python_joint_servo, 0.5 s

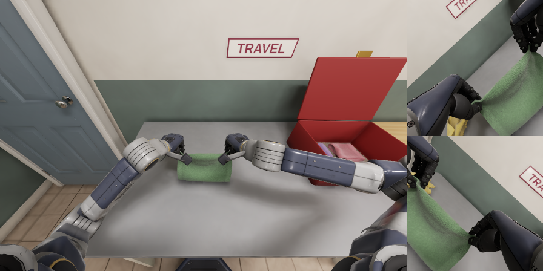R joints 50 87 -92 122 39 -65 69, 491 -107 971, 25 6 -97, 94 23 26, 0, tips 16 39 125, 23 53 127, 3 52 126, -12 47 122, -27 49 110. L joints 39 47 -65 121 23 -87 34, 490 97 970, 25 -6 -97, -94 24 -26, 0, tips 16 -36 125, 22 -51 126, 3 -48 126, -13 -47 122, -28 -49 109. Torso joints 537. Base. Head 0 42. Camera 117 0 1405, 74 0 -67, 0 -100 0
right.servo_j([0.868, 1.519, -1.610, 2.122, 0.672, -1.135, 1.208])
right.gripper.move(0.000)
right.move_thumb(0.016, 0.039, 0.125)
right.move_index(0.023, 0.053, 0.127)
right.move_middle(0.003, 0.052, 0.126)
right.move_ring(-0.012, 0.047, 0.122)
right.move_little(-0.027, 0.049, 0.110)
left.servo_j([0.684, 0.821, -1.127, 2.114, 0.401, -1.521, 0.596])
left.gripper.move(0.000)
left.move_thumb(0.016, -0.036, 0.125)
left.move_index(0.022, -0.051, 0.126)
left.move_middle(0.003, -0.048, 0.126)
left.move_ring(-0.013, -0.047, 0.122)
left.move_little(-0.028, -0.049, 0.109)
torso.move(0.537)
base.move(0.000, 0.000, 0.000)
head.move(0.001, 0.733)

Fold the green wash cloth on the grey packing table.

right.servo_j([0.847, 1.655, -1.442, 2.039, 0.915, -1.153, 1.106])
right.move_thumb(0.019, 0.070, 0.110)
right.move_index(0.019, 0.034, 0.118)
right.move_middle(0.005, 0.043, 0.122)
right.move_little(-0.027, 0.050, 0.110)
left.servo_j([0.573, 1.034, -0.957, 2.032, 0.571, -1.621, 0.623])
left.move_thumb(0.019, -0.067, 0.111)
left.move_index(0.019, -0.032, 0.117)
left.move_middle(0.005, -0.039, 0.121)
left.move_ring(-0.013, -0.046, 0.122)
left.move_little(-0.027, -0.049, 0.109)
